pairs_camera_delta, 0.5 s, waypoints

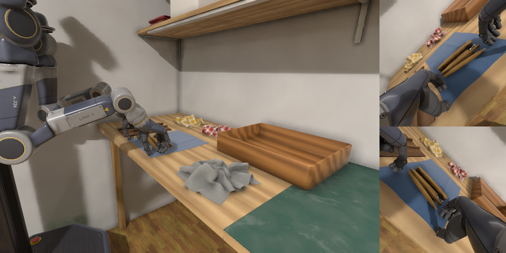R -136 91 769, 1 96 28, 70 -20 68, 26, tips 15 26 124, 21 67 125, 4 67 125, -12 68 122, -28 70 109. L -257 45 932, 1 96 27, -90 13 -42, 26, tips 15 -26 124, 24 -68 125, 7 -68 125, -10 -41 66, -21 -39 60. Base. Camera 1070, 1 -96 -27

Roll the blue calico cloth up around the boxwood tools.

R: position x=+0 y=+3 z=+1 grip=-7 thumb thumb_x=+0 thumb_y=+3 thumb_z=+1 index index_x=+0 index_y=-4 index_z=+0 middle middle_x=+0 middle_y=-5 middle_z=+0 ring ring_x=+0 ring_y=-5 ring_z=+0 little little_x=+0 little_y=-5 little_z=+0 | L: position x=+0 y=+3 z=+1 rotation rx=+0.0 ry=+0.0 rz=-0.1 grip=-7 thumb thumb_x=+0 thumb_y=-4 thumb_z=+0 index index_x=+0 index_y=+4 index_z=+0 middle middle_x=+0 middle_y=+5 middle_z=+0 ring ring_x=+0 ring_y=-1 ring_z=+0 little little_x=+0 little_y=+0 little_z=-1
